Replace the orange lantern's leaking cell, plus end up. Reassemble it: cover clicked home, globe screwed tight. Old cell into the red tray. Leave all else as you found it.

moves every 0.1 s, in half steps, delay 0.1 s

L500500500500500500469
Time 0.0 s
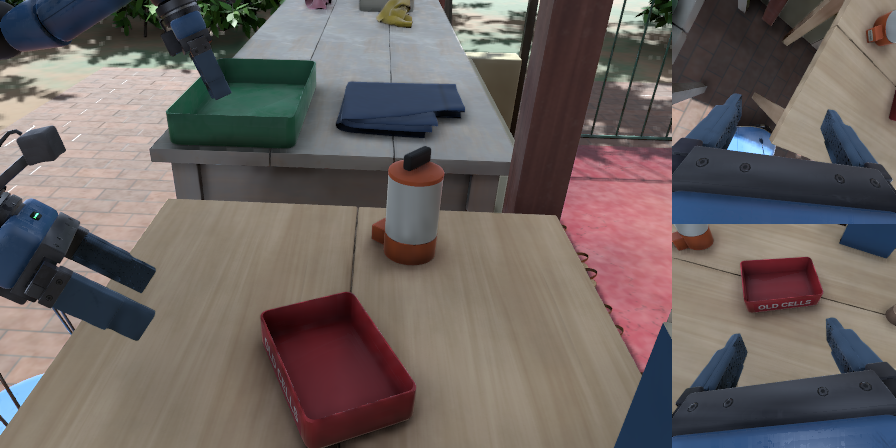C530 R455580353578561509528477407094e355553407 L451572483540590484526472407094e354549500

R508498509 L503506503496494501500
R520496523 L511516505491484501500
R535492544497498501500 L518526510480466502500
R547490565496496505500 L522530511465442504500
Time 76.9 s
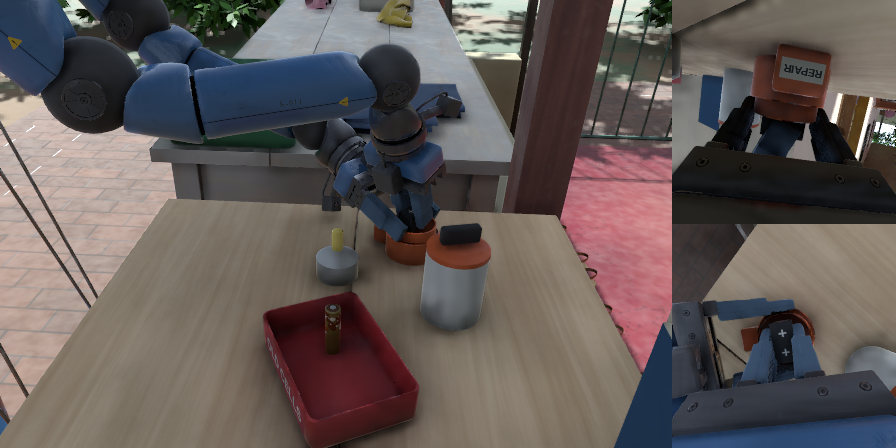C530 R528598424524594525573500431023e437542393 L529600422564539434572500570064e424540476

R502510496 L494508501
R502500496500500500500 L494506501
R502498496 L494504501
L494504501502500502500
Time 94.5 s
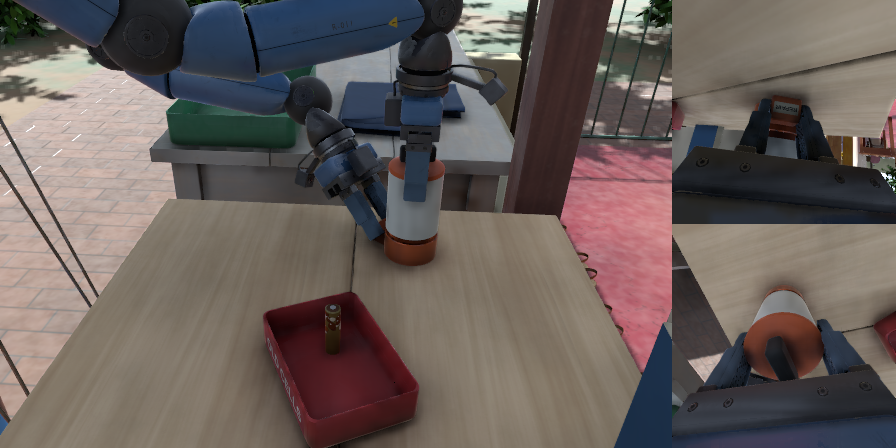C530 R526585423500600500477501403075e449528401 L519608432551571451569500572032e413548478

R498506498500606500500
R498504498500606500500
R498506498500606502500
R498506496500606502500
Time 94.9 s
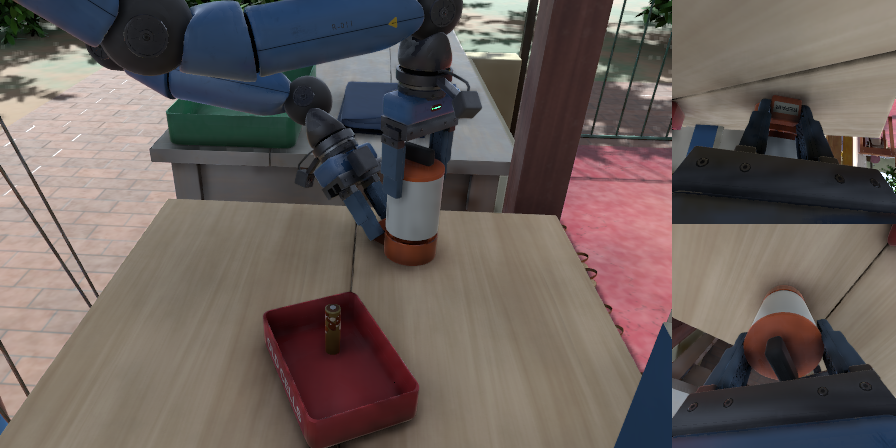C530 R526585423500600501415501447075e449528401 L519608432552570451569500572032e413548478

R498506496500606500500
R498506496500604500500
R498506498500606502500
R498506498500606502500
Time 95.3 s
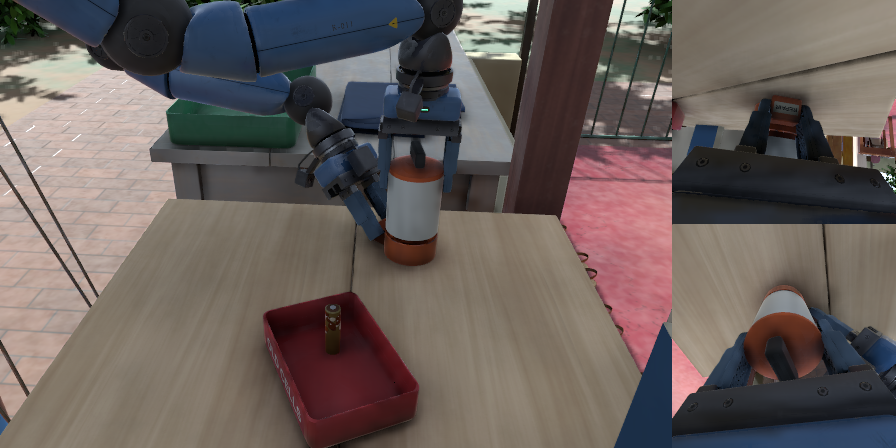C530 R527585423501600501403500523075e449528401 L519608432552571451569499572032e413548478

R498506498500606502500
R496506496500606502500
R496504496500606500500
R496506498500606502500
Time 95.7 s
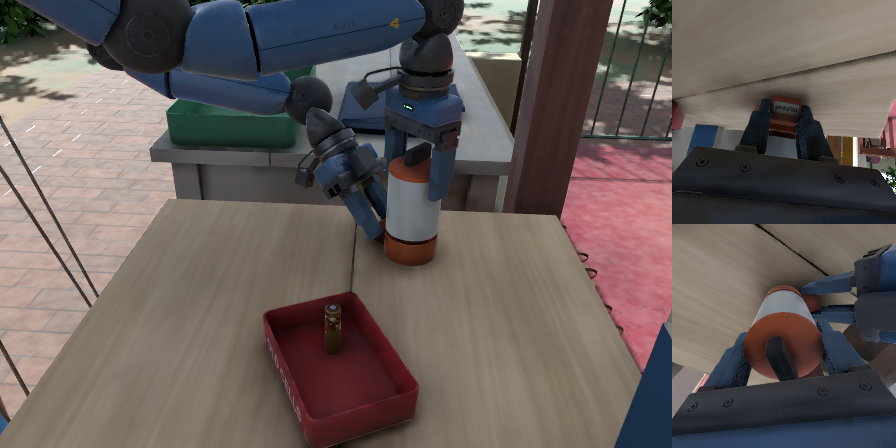C530 R527585423500600501448500586075e450528401 L519608432551571451569500572032e413548478

R496506498500606502500
R496506498500606502500
R496506498500604502500
R496506498500604502500
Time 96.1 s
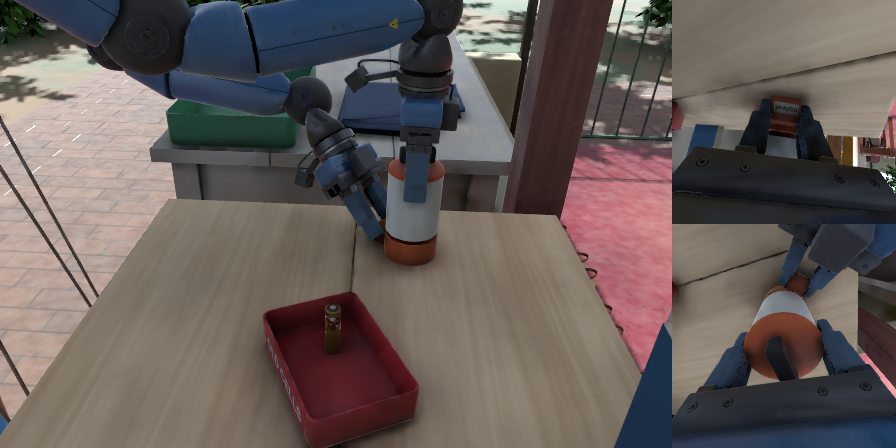C530 R527585423501600500525499597075e450528401 L519608432552570451569500572032e413548478

R496504498500606502500
R496504498500606502500
R496504498500606502500
R496504498500606500500
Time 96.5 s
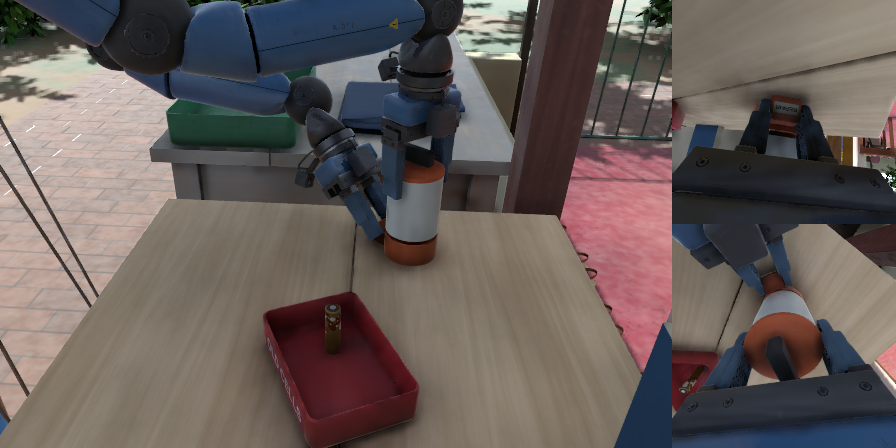C530 R527585423500600500586500550075e450528401 L519608432551571451569500572032e413548478

R496504498500606500500
R498506498500604502500
R498506498500606502500
R498504498500606500500
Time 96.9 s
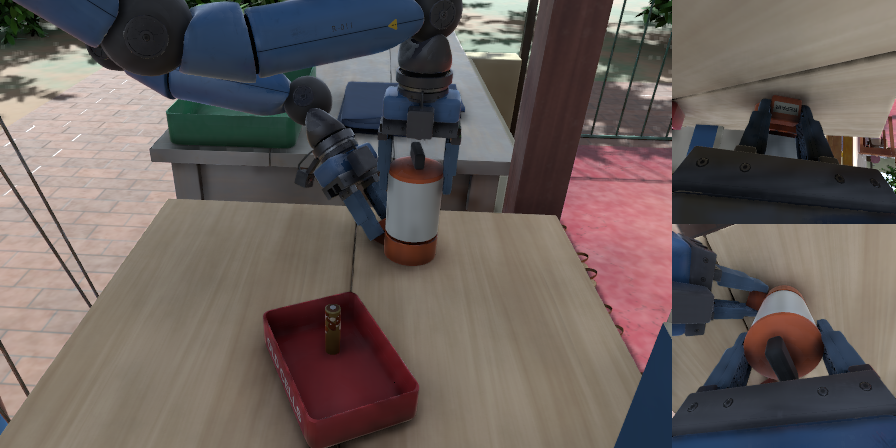C530 R527586423500600500597500474075e450528401 L519608432551571451569500572032e413548478

R498504498500600500500
R498504498500582500500
R498504498500558500500
R498504498500532500500
